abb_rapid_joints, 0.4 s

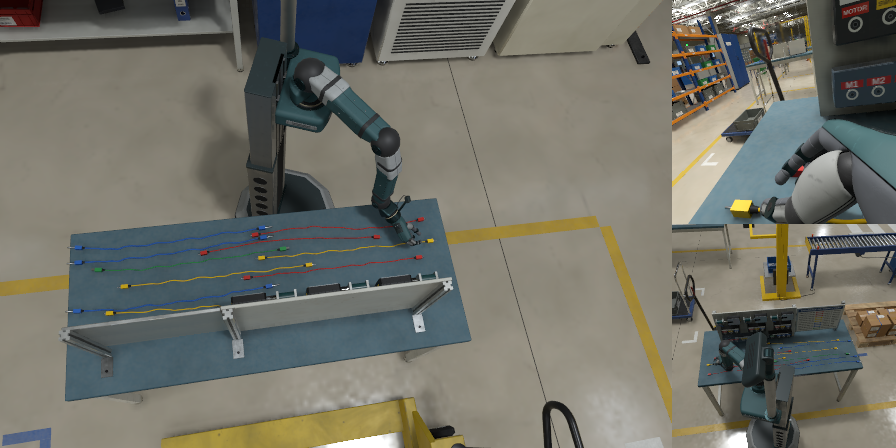R joints 31 87 87 -56 66, 605 -288 934, 78 17 -60, 21 -98 0, 9, tips 15 30 125, 15 63 125, 7 43 74. Torso joints 936. Base. Camera 200 -1088 2802, 3 38 -92, 98 19 11
MoveAbsJ [31.3,87.4,87.2,-55.7,65.6], vmax, fine, tool0;
g_MoveTo 8.8;
Set_thumb [14.8,29.5,124.6];
Set_index [15.2,63.3,124.9];
Set_middle [6.5,43.4,73.9];
Set_torso [936.1];
Set_base [0.0,0.0,0.0];

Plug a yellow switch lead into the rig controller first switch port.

MoveAbsJ [29.6,90.4,80.8,-52.3,65.7], vmax, fine, tool0;
Set_thumb [14.6,29.4,124.0];
Set_index [14.9,63.5,124.9];
Set_middle [6.5,43.4,74.0];
Set_base [0.1,0.0,0.0];
